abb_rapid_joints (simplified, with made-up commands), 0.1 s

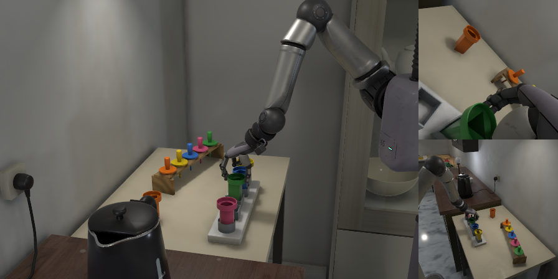R joints 143 10 12 124 67 35 -43, 470 -166 107, -1 0 -100, 86 -51 -1, 46, tips 13 9 104, 20 68 105, 6 67 105, -9 36 47. Torso joints 826. Base. Camera 651 1008 658, -8 -94 -34, -100 10 -2
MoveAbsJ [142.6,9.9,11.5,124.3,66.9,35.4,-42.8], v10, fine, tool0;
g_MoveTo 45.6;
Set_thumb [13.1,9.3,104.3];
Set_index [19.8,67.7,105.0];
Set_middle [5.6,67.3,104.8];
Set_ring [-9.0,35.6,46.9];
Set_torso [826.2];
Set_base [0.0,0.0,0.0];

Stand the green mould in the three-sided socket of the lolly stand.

MoveAbsJ [141.1,10.2,11.6,124.1,64.8,36.0,-41.0], v60, fine, tool0;
g_MoveTo 30.9;
Set_thumb [13.9,24.1,102.4];
Set_index [18.8,59.1,104.1];
Set_middle [5.6,59.7,103.2];
Set_ring [-9.1,35.6,46.8];
Set_base [-0.1,-0.2,0.0];
